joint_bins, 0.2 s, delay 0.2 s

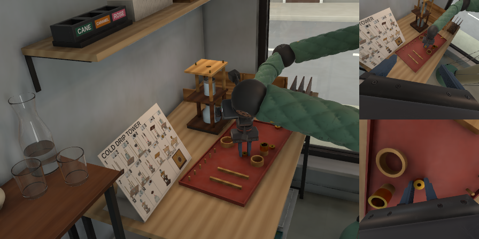R joints 71 18 -91 89 -108 82 148, 755 97 25, 0 1 -100, 97 26 0, 26. L joints 91 76 -82 95 134 -72 -62, 760 486 431, 17 -75 -64, -97 -22 0, 110. Torso joints 758. Camera 710 1385 927, 21 -85 -49, -98 -20 -9

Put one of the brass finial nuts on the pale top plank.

136 131 134 137 135 138 132 34 128 128 128 128 128 128 128 255 128
